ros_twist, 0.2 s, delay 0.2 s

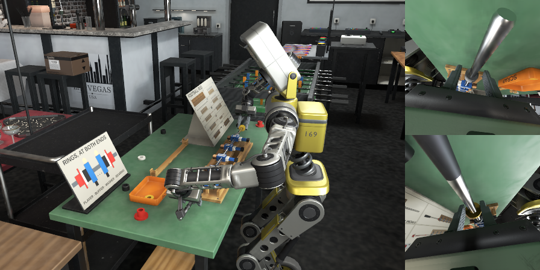R 226 -422 47, 11 64 -76, -99 16 0, 34. L 353 349 46, -11 -64 -76, 99 -16 0, 48. Base. Camera 125 1403 740, 16 -91 -38, -98 -17 0

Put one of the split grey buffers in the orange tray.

right_twist: {linear: {x: -0.039, y: -0.216, z: 0.003}, angular: {x: 0.00, y: 0.00, z: 0.00}}
right_gripper: {position: 0.024}
left_twist: {linear: {x: -0.001, y: -0.002, z: -0.002}, angular: {x: 0.00, y: 0.00, z: 0.00}}
left_gripper: {position: 0.000}
cmd_vel: {linear: {x: 0.000, y: 0.000}, angular: {z: 0.00}}
